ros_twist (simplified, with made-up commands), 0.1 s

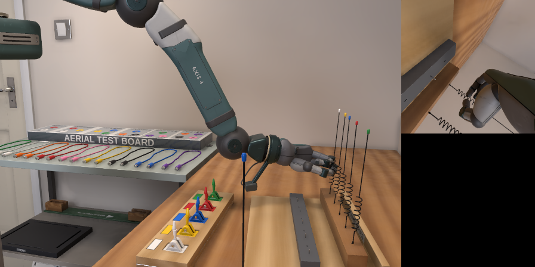R 355 -694 91, -21 -95 -23, 98 -21 -1, 1, tips 17 34 107, 18 57 108, 6 44 74. Base. Camera -522 -756 342, 90 40 -19, 40 -92 -1

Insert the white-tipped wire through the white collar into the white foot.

twist: {linear: {x: 0.012, y: 0.017, z: 0.000}, angular: {x: 0.00, y: 0.00, z: 0.00}}
gripper: {position: 0.001}
thumb: {thumb_x: 0.000, thumb_y: 0.012, thumb_z: -0.011}
index: {index_x: 0.000, index_y: -0.016, index_z: -0.007}
middle: {middle_x: 0.000, middle_y: 0.000, middle_z: -0.010}
cmd_vel: {linear: {x: 0.000, y: 0.000}, angular: {z: 0.00}}
